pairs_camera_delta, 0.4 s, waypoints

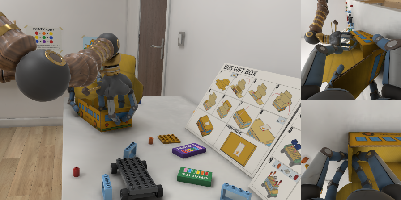R -117 72 1100, 10 92 37, 18 -39 90, 12, tips 0 -22 172, 13 -1 170, 2 10 171, -19 -3 171. L -252 -39 1244, 60 35 -72, -61 78 -14, 125, tips 0 98 179, 46 0 178, 0 -47 178, -112 -5 177. Base. Camera 371, 6 -97 -23

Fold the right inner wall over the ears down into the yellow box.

R: position x=-1 y=-1 z=+0 rotation rx=+0.3 ry=+0.1 rz=+0.0 grip=-12 thumb thumb_x=+0 thumb_y=+0 thumb_z=+0 index index_x=+0 index_y=+1 index_z=+0 middle middle_x=-2 middle_y=-2 middle_z=-2 ring ring_x=+0 ring_y=+4 ring_z=+0 | L: position x=-2 y=-10 z=-12 rotation rx=+4.0 ry=+4.5 rz=-4.9 grip=+7 thumb thumb_x=+0 thumb_y=+4 thumb_z=-1 index index_x=+4 index_y=+0 index_z=+0 middle middle_x=+0 middle_y=-5 middle_z=+0 ring ring_x=-3 ring_y=+0 ring_z=+0 | base forward=+0 left=+0 turn_left=+0.0
